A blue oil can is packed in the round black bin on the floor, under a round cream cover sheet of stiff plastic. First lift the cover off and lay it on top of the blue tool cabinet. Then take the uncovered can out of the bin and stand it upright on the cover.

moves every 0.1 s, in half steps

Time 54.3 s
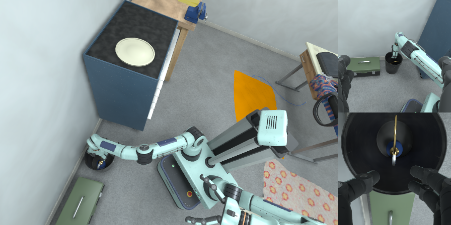C557 R443848332497599488597501477054t500461677i515537678m485537678e524746316 L581690257422548539534481592152t500592677i515409678m485409678e721682225

hold
hold
hold
R500508500
R498544504503498500500
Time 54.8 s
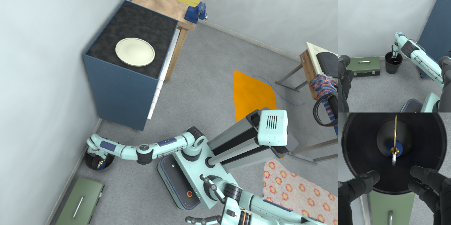C557 R443849332497599488597501477054t500461677i515537678m485537678e524746316 L581690257422548539534481592152t500592677i515409678m485409678e721682225

R497584505503494500500
R496606501
R498606497498498501500
R498606494
R499606493
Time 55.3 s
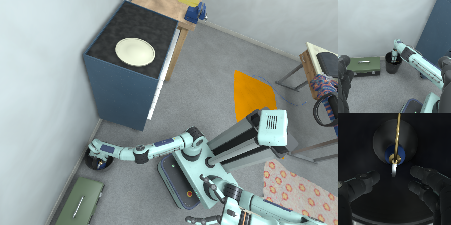C557 R442874332497599489598500480054t500461677i515537678m485537678e521765321 L581690257422548539534481592152t500592677i515409678m485409678e721682225

R499606493
R498604494
R499592496
R500574497
R499552498
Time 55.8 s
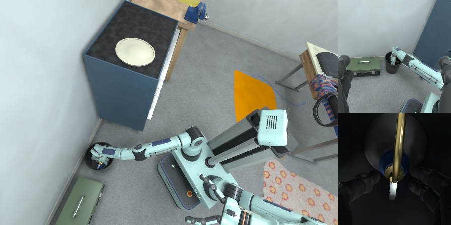C557 R442899330497599489598500480054t500461677i515537678m485537678e521786330 L581690257422548539534481592152t500592677i515409678m485409678e721682225

R497536500
R497518500
R500506500
hold
hold
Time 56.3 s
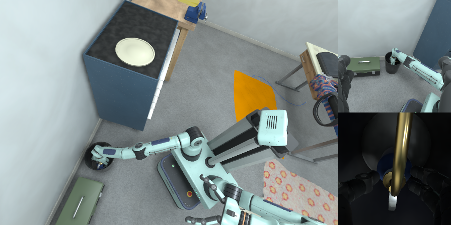C557 R442904330497599489598501480054t500461677i515537678m485537678e521791333 L581690257422548539534481592152t500592677i515409678m485409678e721682225

Rt500502500i500498500m500498500
Rt500505500i500495500m500495500
Rt500505500
Rt500505500i500494500m500495500
Rt500505500i500495500m500495500
Rt500505500i500495500m500495500
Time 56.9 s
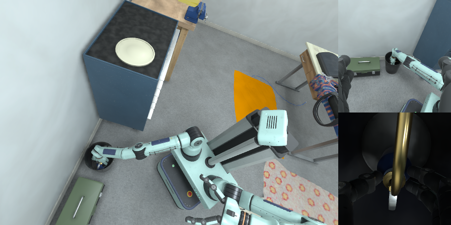C557 R442904330497599489598501480041t500468677i515531678m485531678e521791333 L581690257422548539534481592152t500592677i515409678m485409678e721682225

Rt500505500i500494500m500495500
Rt500500499i500495500m500495500
Rt500499500i500499500m500495500
Rm500495500
Rm500495500
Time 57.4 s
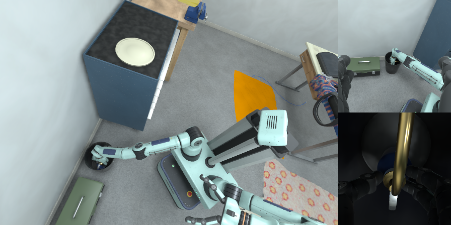C557 R442904330497599489598501480035t500469677i515527678m485524678e521791333 L581690257422548539534481592152t500592677i515409678m485409678e721682225

Rt500506499i500495499m500496499
Rt500515495i500488496m500490496
Rt500517495i500486496m500488496
Rt500519493i500484495m500487495
Rt500520493i500483495m500486495
Rt500520493i500482495m500485495
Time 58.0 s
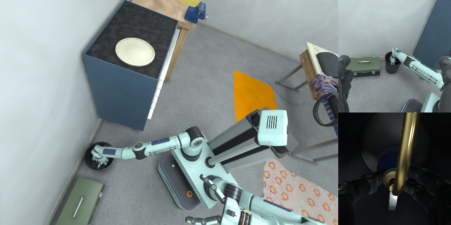C557 R442904330497599489598500480031t500471676i515526678m485523678e521791333 L581690257422548539534481592152t500592677i515409678m485409678e721682225

Ri500482494
hold
Rt500524491i500478493m500481493
R497498500t500520493i500482494m500484494 L500496500
R497492500t500521492i500481493m500483494e502492493 L500488500e500490500
R499482498t500520493i500481494m500484494e502482493 L500480500e500480500
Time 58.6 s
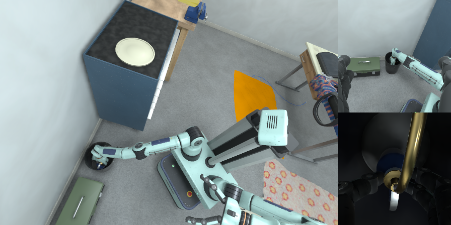C557 R442903330497599489598500480030t500472676i515525678m485523678e521791333 L581688257422548539534481592152t500592677i515409678m485409678e721681225

R499472498t500520493m500483494e501472494 L501474502e502472499
R497462500t500523492i500480493m500481493e500464497 L501468502e502466499
R498454501t500526490i500478492m500479492e499454496 L500460500e500460500
R500448500t500527489i500477491m500477491e499448493 L502454499e498458501
R500444500e498444488 L502448499e498456501
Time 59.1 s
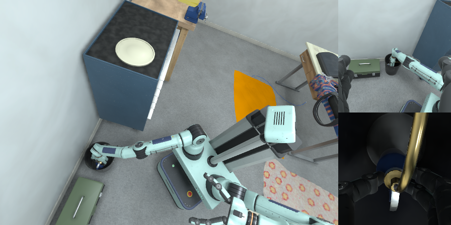C557 R442892330497599489598501480029t500472676i515525678m485523678e521781332 L581678257422548539534481592152t500592677i515409678m485409678e721672225

R500448500e499448493 L500450500e498456501
R500454500e499456498 L500456500e500458500
R500460500e500460500 L500462500e500460500
R500458500e500458500 L500460500e500460500
R500456500e499456498 L500458500e500458500
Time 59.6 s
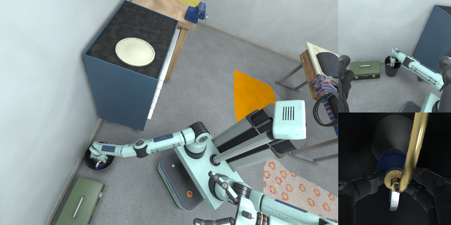C557 R442880330497599489598501480029t500472676i515525678m485523678e521769331 L581666257422548539534481592152t500592677i515409678m485409678e720660225

R500458500e500458500 L501460502e502458499
R500456500e500458500 L501460502e502458499
R500454500e499456498 L502456499e500458500
R500454500e499456498 L502458499e500458500
R500454500e500456497 L500458500e500458500
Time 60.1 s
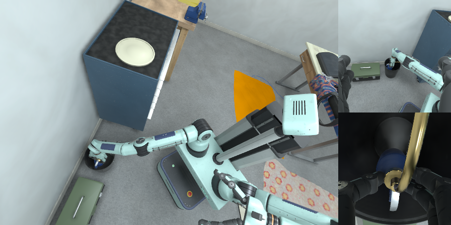C557 R442869330497599489598501480029t500472676i515525678m485523678e521757331 L581654257422548539534481592152t500592677i515409678m485409678e720649225

R500456500e500456500 L500458500e500458500
R500458500e500458500 L500458500e500458500
R500460500e500460500 L500460500e500460500
R500458500e500460500 L500462500e500460500
R500454500e499456498 L502458499e500460500
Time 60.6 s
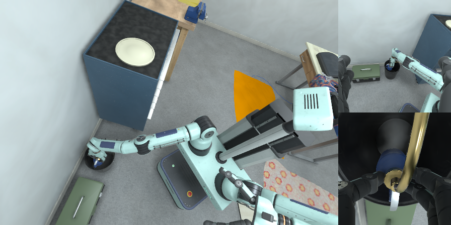C557 R442858330497599489598501480029t500472676i515525678m485523678e521746331 L581643257422548539534481592152t500592677i515409678m485409678e720638225

R500456500e499456498 L503458500e500460500
R500458500e500458500 L501460502e500460500
R500456500e500458500 L500458500e500458500
R500454500e499454498 L500456500e500456500
R500456500e500458500 L500460500e500458500
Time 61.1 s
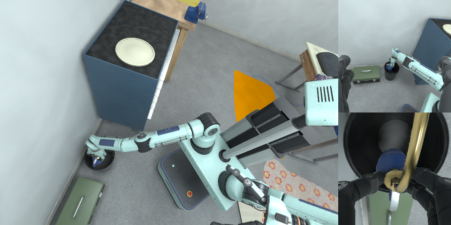C557 R442847330497599489598501480029t500472676i515525678m485523678e521735331 L581632257422548539534481592152t500592677i515409678m485409678e720627225

R500458500e500460500 L500460500e500460500
R500458500e500458500 L500460500e500460500
R500456500e500458500 L503460500e500460500
R500456500e500456500 L503458500e500458500
R500456500e500456500 L500456500e500458500
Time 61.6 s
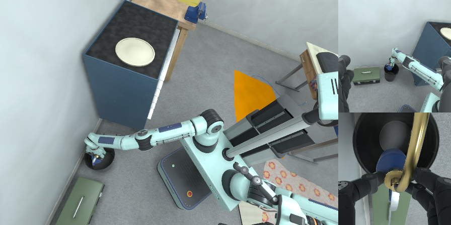C557 R442836330497599489598501480029t500472676i515525678m485523678e521724331 L581621257422548539534481592152t500592677i515409678m485409678e721616225

R500454500e499456498 L500456500e500458500
R500456500e500458500 L500460500e500458500
R500456500e500456500 L502458499e500458500
R500458500e500458500 L500460500e500458500
R500462500e501464504 L500464500e502460499
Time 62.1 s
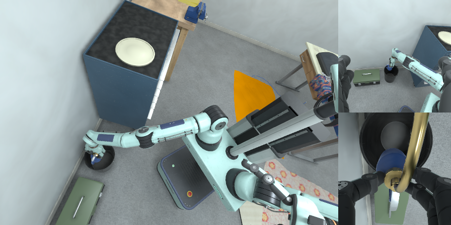C557 R442825330497599489598501480029t500472676i515525678m485523678e521713331 L581610257422548539534481592152t500592677i515409678m485409678e721604225

R500470500e501472507 L500472500e503464498
R500478500e501480504 L502480499e502474499
R498486501e500490503 L502488499e500488500
R498492501e500496500
Re499496498
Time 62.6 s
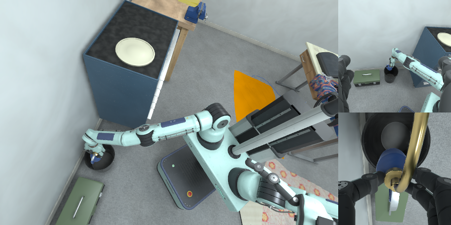C557 R442821330497599489598501480029t500472676i515525678m485523678e521709332 L581607257422548539534481592152t500592677i515409678m485409678e721598225

hold
hold
hold
R502464509500508500500
R505432519500516500500
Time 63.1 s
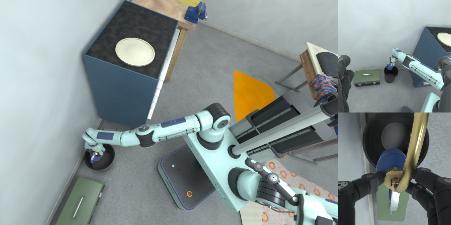C557 R442817332496599489597501476029t500472676i515525678m485523678e521706330 L581607257422548539534481592152t500592677i515409678m485409678e721598225

R508406529500520500500 L503498500
R511400543502520499500
R511398550500518497500t500526490i500476490
R512400554500516497500
R512400557500514500500
